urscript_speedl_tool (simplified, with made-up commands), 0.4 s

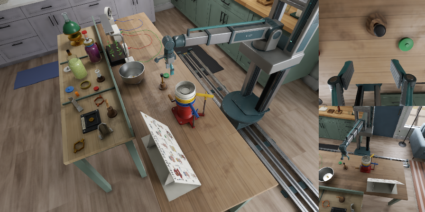R -7 906 1078, 0 100 -1, -36 1 93, 70. Camera 1071, -7 77 63, 100 9 0

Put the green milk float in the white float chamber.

speedl(in_tool([-0.016, 0.178, 0.135, 0.00, 0.00, 0.00]), a=5)
rq_move(69)
